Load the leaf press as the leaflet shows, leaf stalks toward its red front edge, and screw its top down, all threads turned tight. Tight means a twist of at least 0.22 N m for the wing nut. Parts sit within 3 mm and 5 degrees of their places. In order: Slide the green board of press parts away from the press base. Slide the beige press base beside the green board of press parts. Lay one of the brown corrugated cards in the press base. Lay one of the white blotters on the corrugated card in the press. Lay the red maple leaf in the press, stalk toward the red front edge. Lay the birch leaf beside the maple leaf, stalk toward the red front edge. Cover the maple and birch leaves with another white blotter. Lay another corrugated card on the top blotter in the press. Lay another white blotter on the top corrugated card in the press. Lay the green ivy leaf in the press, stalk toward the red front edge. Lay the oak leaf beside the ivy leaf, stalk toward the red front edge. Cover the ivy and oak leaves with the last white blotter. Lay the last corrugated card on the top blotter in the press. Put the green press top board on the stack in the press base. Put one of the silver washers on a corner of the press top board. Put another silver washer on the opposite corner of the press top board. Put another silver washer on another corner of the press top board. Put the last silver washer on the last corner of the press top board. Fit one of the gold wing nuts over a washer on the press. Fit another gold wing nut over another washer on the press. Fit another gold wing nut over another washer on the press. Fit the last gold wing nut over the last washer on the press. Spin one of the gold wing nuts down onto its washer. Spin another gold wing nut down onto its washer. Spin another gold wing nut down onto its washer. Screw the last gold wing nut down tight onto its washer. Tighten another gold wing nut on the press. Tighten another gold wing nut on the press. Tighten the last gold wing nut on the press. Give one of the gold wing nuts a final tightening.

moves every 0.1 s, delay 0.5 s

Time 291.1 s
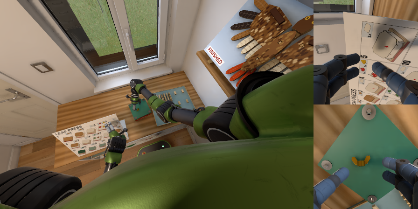C564 R454714353498600493535507593050t500466645i512533646m488533647e514638307 L416679299441537571513592463018t500518646i512483646m488483647e432637180 E480564

R496501498500524499500
R495501499501524499500
R496502498501525500500
R495501499501525500500
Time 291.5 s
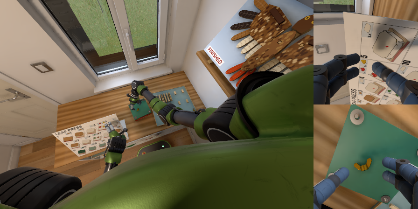C564 R452715353498600495560505580050t500466645i512533646m488533647e517642303 L416679299441537571513592463018t500518646i512483646m488483647e432637180 E480564

R496501498501524500500
R495501499501524499500
R496502498501524499500
R495501499501525499500
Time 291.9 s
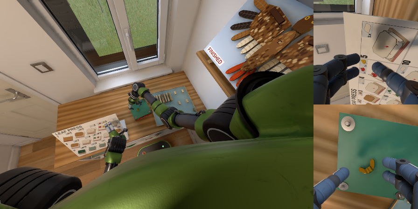C564 R450716352498600497582504557050t500466645i512533646m488533647e520644299 L416679299440537571513592463018t500518646i512483646m488483647e432637180 E480564

R496501499501524500500
R496501499501524500500
R495501498501524499500
R495501498501525499500
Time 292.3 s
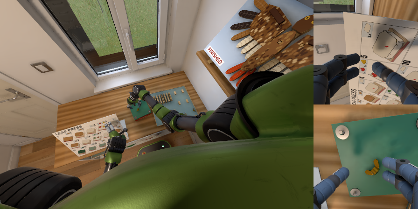C564 R448716352498600497594503535050t500466645i512533646m488533647e522646295 L416679299440537571513592463018t500518646i512483646m488483647e432637181 E480564

R495501498501525499500
R496501498501523499500
R497500499501516500500
hold
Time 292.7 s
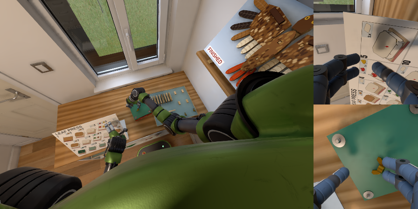C564 R447717352499600499600502507050t500466645i512533646m488533647e523647291 L416679299440537571513592463018t500518646i512483646m488483647e432637181 E480564

hold
hold
hold
R501504499
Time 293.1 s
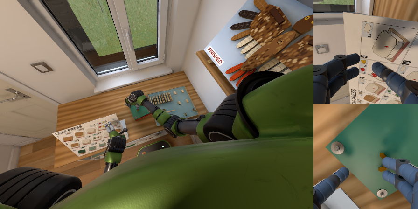C564 R445717352500600499598500479050t500466645i512533646m488533647e524648289 L416679299440537571513592463018t500518646i512483646m488483647e432637181 E480564

R502509499
R502511499
R502509499501501500500
R502506499
R503503499
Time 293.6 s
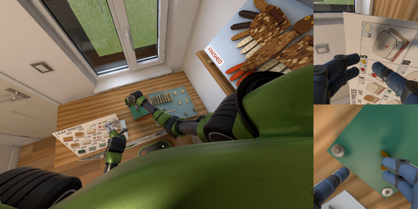C564 R445718352500600500597500475050t500466645i512533646m488533647e524648289 L416679299440537571513592463018t500518646i512483646m488483647e432637181 E480564

R504501498500500500500
R505500498
R505500498
R505500499
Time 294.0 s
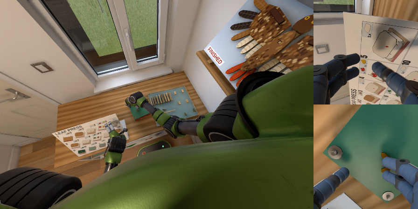C564 R445721352500600500597500475050t500466645i512533646m488533647e524648289 L416679299441537571513592463018t500518646i512483646m488483647e432637181 E480564

R505500499
R505500498
R504500498
R504500498
